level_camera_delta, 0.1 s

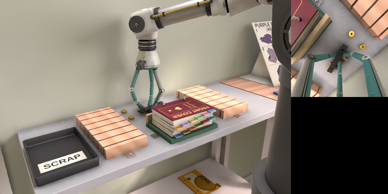R 3 348 828, 0 100 0, -70 0 71, 26, tips 0 -19 199, 16 10 199, -16 10 199. Base. Camera 1144, -1 35 94, 100 2 0

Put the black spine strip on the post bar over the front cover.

R500500500500500500484t500508498i491493497m507494498
